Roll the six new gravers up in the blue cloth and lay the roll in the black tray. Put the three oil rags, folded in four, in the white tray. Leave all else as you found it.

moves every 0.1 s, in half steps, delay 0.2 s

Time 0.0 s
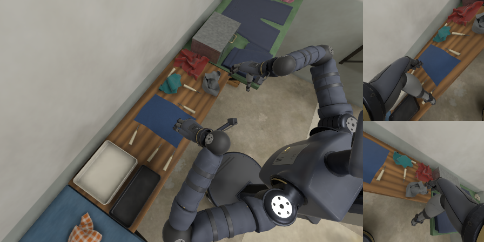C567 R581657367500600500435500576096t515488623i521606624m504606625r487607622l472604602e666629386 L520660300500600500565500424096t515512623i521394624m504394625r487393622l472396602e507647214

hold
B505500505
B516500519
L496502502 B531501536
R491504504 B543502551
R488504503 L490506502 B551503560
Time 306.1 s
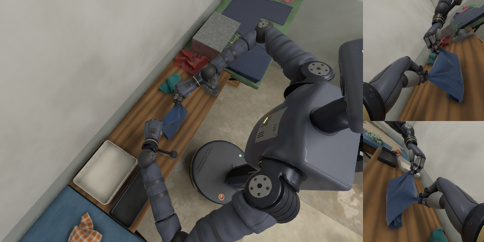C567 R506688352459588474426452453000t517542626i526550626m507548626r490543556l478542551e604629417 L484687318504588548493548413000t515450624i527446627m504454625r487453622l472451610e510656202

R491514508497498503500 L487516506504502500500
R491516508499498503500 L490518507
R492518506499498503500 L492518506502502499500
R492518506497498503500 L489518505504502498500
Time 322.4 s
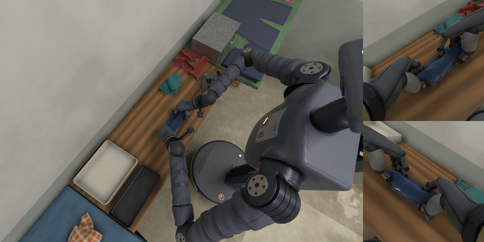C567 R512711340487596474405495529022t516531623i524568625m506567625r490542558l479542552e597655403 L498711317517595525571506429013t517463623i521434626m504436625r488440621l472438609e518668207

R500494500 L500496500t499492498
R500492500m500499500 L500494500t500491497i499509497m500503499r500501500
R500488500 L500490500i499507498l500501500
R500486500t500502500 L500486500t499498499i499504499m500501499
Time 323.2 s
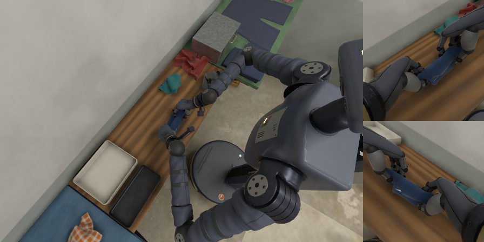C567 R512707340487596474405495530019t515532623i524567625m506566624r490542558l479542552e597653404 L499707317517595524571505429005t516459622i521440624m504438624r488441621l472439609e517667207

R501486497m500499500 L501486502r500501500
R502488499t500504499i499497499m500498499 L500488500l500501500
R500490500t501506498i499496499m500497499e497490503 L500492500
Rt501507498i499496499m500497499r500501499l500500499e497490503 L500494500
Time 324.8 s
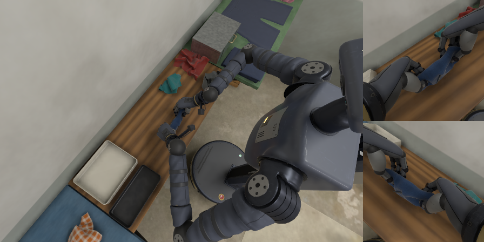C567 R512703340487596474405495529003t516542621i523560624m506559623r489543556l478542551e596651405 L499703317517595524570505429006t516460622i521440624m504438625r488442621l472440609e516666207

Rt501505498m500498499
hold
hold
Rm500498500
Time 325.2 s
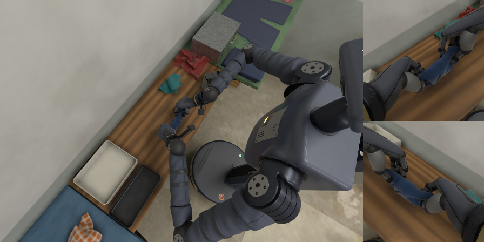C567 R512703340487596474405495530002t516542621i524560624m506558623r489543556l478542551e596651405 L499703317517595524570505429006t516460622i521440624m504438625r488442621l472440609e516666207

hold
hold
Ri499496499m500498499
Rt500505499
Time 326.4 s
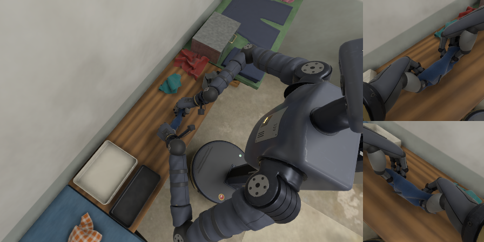C567 R512703340487596474405495529001t516542622i523559625m506557623r489543556l478542551e596651405 L499703317517595524570505429006t516460622i521440624m504438625r488442621l472440609e516666207

Rm500497499
hold
Rt501507497i499495498
Rm499496499
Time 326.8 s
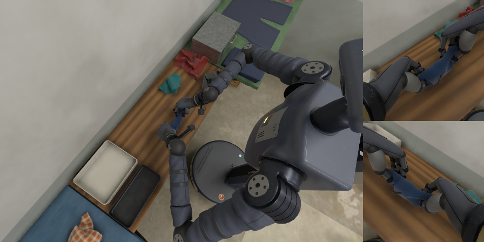C567 R512703340487596474405495529000t516543622i523559625m506557623r489543556l478542551e596651405 L499703317517595524570505429006t516460622i521440624m504438625r488442621l472440609e516666207

Rt501506498m499497499
R500498500t500504499i500497499m500498500
R500492500t500502500m500499500r500500501l500500501 L502492499
R500484500 L502486499
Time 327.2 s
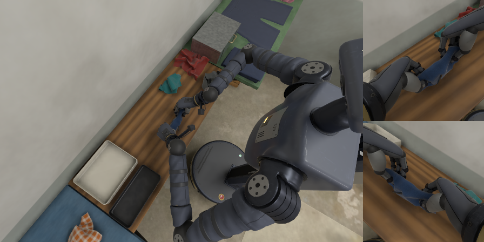C567 R512703340487596474405495529000t516543622i523558624m506556624r489543556l478542551e596651405 L499703317517595524570505429006t516460622i521440624m504438625r488442621l472440609e516666207

R502478499t500504499r500500502 L500478500
R502474499t501506498i499497499m500498499 L500474500
R500472500t501507497i499496499m500497499 L500472500
R500472500t501508497i499495499r500500499 L500472500
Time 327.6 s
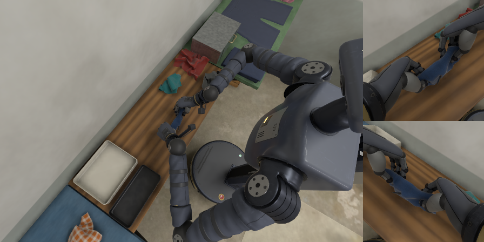C567 R512700339487596474405495529000t515542623i524558624m506557624r490542558l478542552e596649406 L499700317517595524570505429006t516460622i521440624m504438625r488442621l472440609e515665208

R500474500t501509497m500496499 L500474500
R500476500i499494498l501500499 L500476500
R500482500m500496498r500501499 L500482500
R500486500t501510496i499493498 L500486500
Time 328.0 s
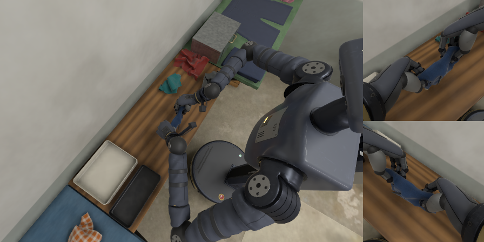C567 R512694340487596474405495530000t515542623i523558625m506556624r490542557l478542552e595647407 L499694317517595524571505429006t516460622i521440624m504438625r488442621l472440609e513663208

Rr500501499
hold
hold
hold
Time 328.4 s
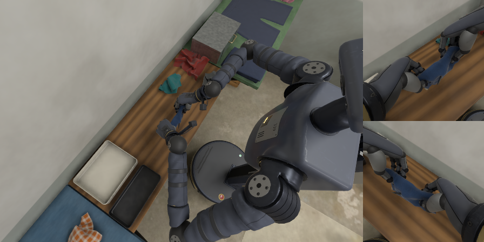C567 R512692339487596474405495530001t515541623i524559625m506556624r490543557l478542551e595646407 L499691317517595524570505429006t516460622i521440624m504438625r488442621l472440609e512663208

hold
B500500501
B501500503
B502500506
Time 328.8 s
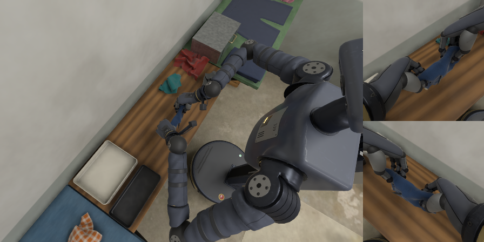C567 R512692339487596474405495529001t514541623i524559625m506556624r490543556l478542551e595646407 L498692317517595524571505429006t516460622i521440624m504438625r488442621l472440609e512663208

B503500508
B503500510
B504500512
B504500514
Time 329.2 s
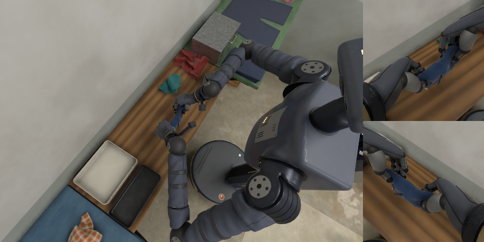C567 R510692338487596474404495527002t514541623i524559625m506556624r490543556l478542551e590646407 L497692315517595525572505431006t516460622i521440624m504438625r488442621l472440609e513663206

B504500514
B505500515
B505500516
B505500516
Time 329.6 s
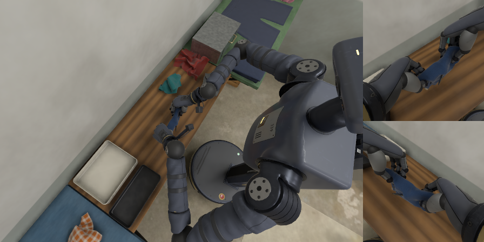C567 R506692334488596473403495523002t514541623i524559626m506556624r490543556l478542551e583646407 L494692311516595525575505434006t516460622i521440624m504438625r488442621l472440609e515663203

B505500515
B504500515
B504500514
B504500513
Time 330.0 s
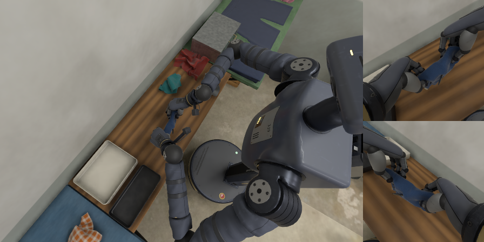C567 R501692330490596473402495518002t514541623i524559626m506556624r490543556l478542551e575646407 L490692306514595526578505438006t516460622i521440624m504438625r488442621l472440609e517663199

B503500511
B502500509
B502500507
B501500504
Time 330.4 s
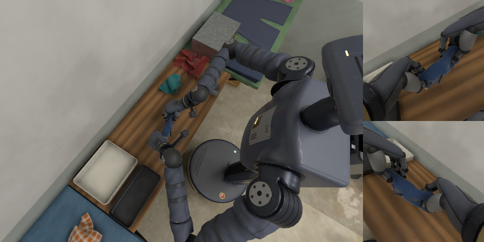C567 R498692327491596472401495515002t514541623i524559626m506556624r490543556l478542551e569646406 L488692302514595527580505441006t516460622i521440624m504438625r488442621l472440609e519663197

hold
B500500502
B501500505
B502500507
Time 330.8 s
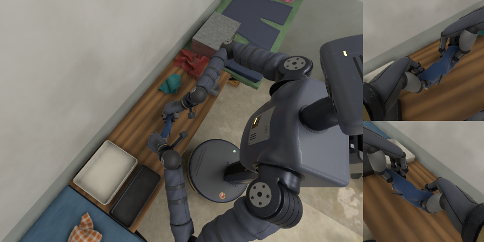C567 R497692326491596472401495514002t514541623i524559625m506556624r490543556l478542551e568646406 L488692301513595527581505442006t516460622i521440624m504438625r488442621l472440609e519663196

B503500509
B504500511
B504500513
B504500513
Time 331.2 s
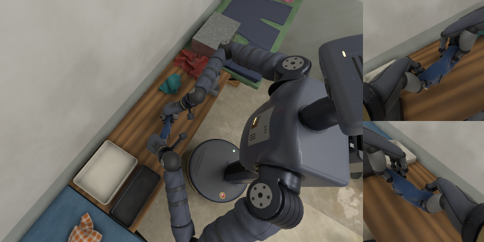C567 R495692324492596472401495511002t514541623i524559625m506556624r490543556l478542551e563646405 L487692299513595527582505444006t516460622i521440624m504438625r488442621l472440609e520663194

B505500515
B505500516
B505500516
B505500516
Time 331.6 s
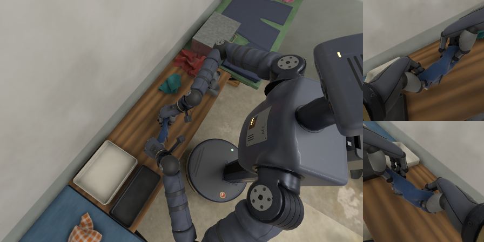C567 R492692319493596472400495507001t514541623i524559625m506556624r490543556l478542551e556646404 L484691294511595528585505447006t516460622i521440624m504438625r488442621l472440609e523663191

B504500515
B504500514
B504500514
B504500512
